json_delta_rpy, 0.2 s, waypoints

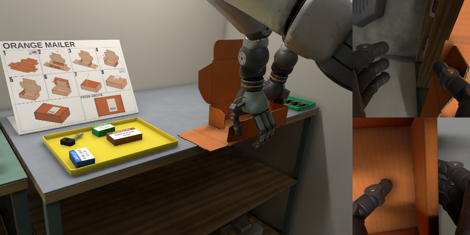R 632 -167 25, 30 -5 -95, 24 -96 13, 51, tips 0 -35 144, 23 34 146, 0 34 146, -23 33 146. L 436 77 47, 5 -15 -99, 97 25 1, 58, tips 0 39 145, 23 -37 147, 0 -37 146, -23 -37 146. Base. Camera -157 633 367, 83 -44 -33, -45 -89 5

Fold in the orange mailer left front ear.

{"right": {"position": {"x": -0.7, "y": -0.1, "z": -13.1}, "rotation": {"roll": -1.5, "pitch": 0.0, "yaw": -0.1}, "grip": 0.50, "thumb": {"thumb_x": 0.0, "thumb_y": -12.7, "thumb_z": 1.7}, "index": {"index_x": 0.0, "index_y": 0.1, "index_z": 0.0}, "middle": {"middle_x": 0.0, "middle_y": 0.4, "middle_z": 0.0}, "ring": {"ring_x": 0.0, "ring_y": 0.3, "ring_z": 0.0}}, "left": {"position": {"x": 36.2, "y": -3.0, "z": 2.3}, "thumb": {"thumb_x": 0.0, "thumb_y": 0.6, "thumb_z": 0.0}, "index": {"index_x": 0.0, "index_y": -0.7, "index_z": 0.0}, "middle": {"middle_x": 0.0, "middle_y": -0.3, "middle_z": 0.0}, "ring": {"ring_x": 0.0, "ring_y": -0.3, "ring_z": 0.0}}}
